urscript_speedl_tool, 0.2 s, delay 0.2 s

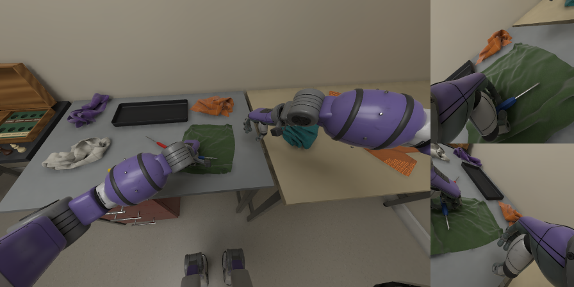R 146 430 348, 0 100 0, -57 0 82, 34, tips 15 22 124, 24 72 126, 6 71 125, -10 40 66. L -83 540 301, 0 100 0, -5 0 -100, 4, tips 17 -33 106, 18 -60 107, 6 -44 65, -10 -42 58. Base. Head -5 55. Camera 1342, 0 82 57, 100 0 0

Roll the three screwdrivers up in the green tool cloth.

speedl(in_tool([0.000, 0.000, 0.000, 0.00, 0.00, 0.00]), a=5) # right
rq_move(164) # right
set_thumb([0.000, 0.000, 0.000]) # right
set_index([0.000, 0.000, 0.000]) # right
set_middle([0.000, 0.000, 0.000]) # right
set_ring([0.000, 0.000, 0.000]) # right
speedl(in_tool([0.000, 0.000, 0.000, 0.00, 0.00, 0.00]), a=5) # left
rq_move(236) # left
set_thumb([-0.003, 0.026, 0.011]) # left
set_index([-0.002, -0.038, 0.007]) # left
set_middle([0.000, 0.004, 0.030]) # left
set_ring([0.000, 0.008, 0.029]) # left
set_base([0.000, 0.000, 0.00])
set_head([0.00, 0.00])
